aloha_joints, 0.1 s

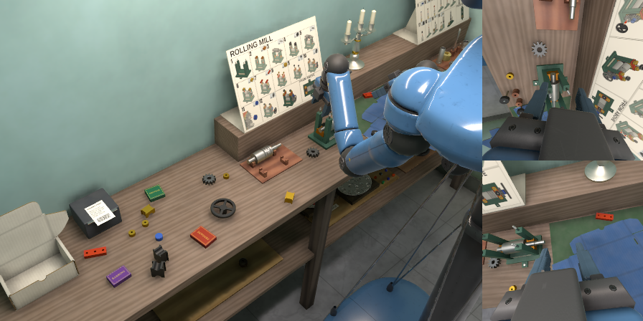R joints 19 0 134 13 -92 -14, 507 -310 176, 68 1 -73, 1 -100 0, 50. L joints -29 31 100 -2 -113 109, 569 -46 190, 29 -13 -95, 94 -14 31, 54. Torso joints 696. Base. Camera -367 1095 1224, 57 -47 -67, -63 -78 1
[-0.501, 0.549, 1.745, -0.028, -1.968, 1.894, 0.58, 0.336, -0.004, 2.338, 0.233, -1.611, -0.244, 0.54, 0.696, 0.000, 0.000, 0.000]

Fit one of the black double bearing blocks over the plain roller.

[-0.419, 0.451, 1.912, -0.041, -1.962, 1.709, 0.58, 0.335, -0.004, 2.338, 0.231, -1.611, -0.244, 0.54, 0.696, 0.000, 0.000, 0.000]
